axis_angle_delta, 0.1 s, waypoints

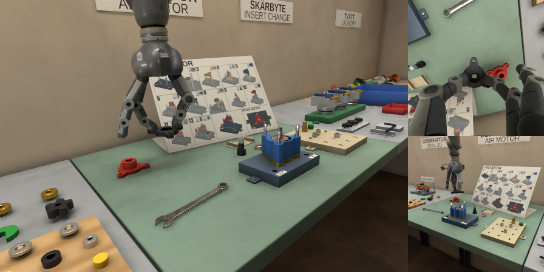R 674 148 124, 1 0 -100, 39 92 0, 33, tips 0 -30 175, 30 95 176, 0 27 178, -30 95 176. Base. Camera 160 424 250, 76 -58 -28, -62 -78 -7

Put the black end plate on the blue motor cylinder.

position: -6.2 -5.9 1.3; rotation: 0.00 0.04 -1.00 13.6; gripper: 1.9; thumb: 0.0 2.3 -0.9; index: 0.0 0.0 0.0; middle: 0.0 -3.3 -1.5; ring: 0.0 0.0 0.0
